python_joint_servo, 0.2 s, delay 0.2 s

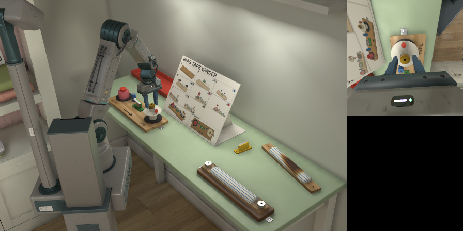R joints 39 28 16 111 -12 42 -53, 480 -208 108, 0 -1 -100, -60 80 -1, 40. Torso joints 580. Base. Camera -1304 -386 1141, 85 4 -53, 0 -100 -6
arm.servo_j([0.675, 0.495, 0.273, 1.940, -0.208, 0.729, -0.920])
arm.gripper.move(0.040)
torso.move(0.580)
base.move(0.000, 0.000, 0.000)

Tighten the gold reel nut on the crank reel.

arm.servo_j([0.841, 0.529, 0.482, 1.938, -0.354, 0.758, -1.653])
